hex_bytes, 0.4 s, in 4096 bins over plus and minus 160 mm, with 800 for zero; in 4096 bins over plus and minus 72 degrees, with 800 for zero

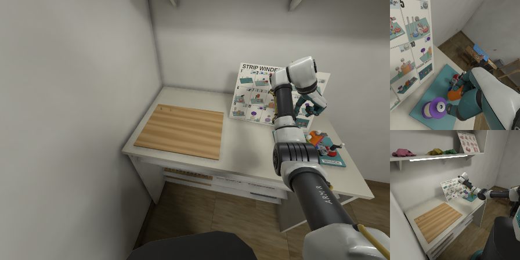R 467 424 501, 0 100 0, 100 0 -9, 18, tips 15 23 125, 15 70 125, 6 43 74, -10 40 66, -21 39 59. Base. Head -8 43. Camera 598, 0 72 69, 100 -1 0

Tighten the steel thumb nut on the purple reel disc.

83490D73F8027FE4ADCF1800800800800800800800800800800800800800800800800800800800800
